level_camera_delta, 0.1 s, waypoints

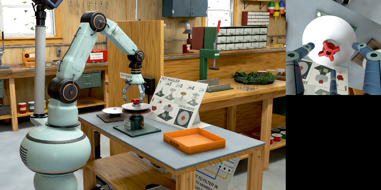R -42 431 1992, 0 100 0, -42 0 91, 108, tips 0 -62 147, 54 31 147, -54 31 147. Base. Camera 615, 0 20 98, 100 1 0

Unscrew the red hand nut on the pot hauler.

R491499514500500500500t500500500i500500500m500501500 B500500500
